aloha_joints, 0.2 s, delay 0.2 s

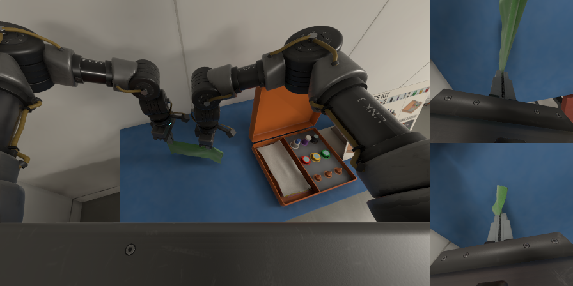R joints 92 -5 -110 90 -69 2 104, 464 24 145, 0 0 -100, -99 15 0, 2. L joints 96 24 -116 105 -65 -1 -111, 493 186 145, 0 0 -100, -98 18 0, 2. Torso joints 819. Base. Head 0 57. Camera 120 0 702, 54 0 -84, 0 -100 0
[1.672, 0.418, -2.030, 1.828, -1.143, -0.009, -1.942, 0.02, 1.614, -0.091, -1.924, 1.567, -1.211, 0.042, 1.810, 0.02, 0.819, 0.000, 0.000, 0.000, -0.002, 1.000]

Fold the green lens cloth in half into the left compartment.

[1.719, 0.461, -2.047, 1.940, -1.148, -0.016, -2.112, 0.03, 1.639, -0.160, -1.888, 1.709, -1.236, 0.028, 2.261, 0.02, 0.809, 0.000, 0.000, 0.000, -0.002, 1.000]
